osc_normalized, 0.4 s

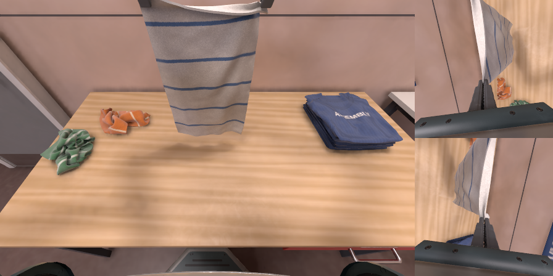R 599 -131 1352, 57 0 -82, 82 -1 57, 3. L 598 135 1354, 58 0 -82, -82 0 -58, 3. Base. Head 0 50. Camera 133 0 1439, 64 0 -77, 0 -100 0

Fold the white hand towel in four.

[0.000, 0.000, 0.000, 0.000, 0.000, 0.000, 0.91, 0.000, 0.000, 0.000, 0.000, 0.000, 0.000, 0.97, 0.000, 0.000, 0.000, 0.000, 0.000]
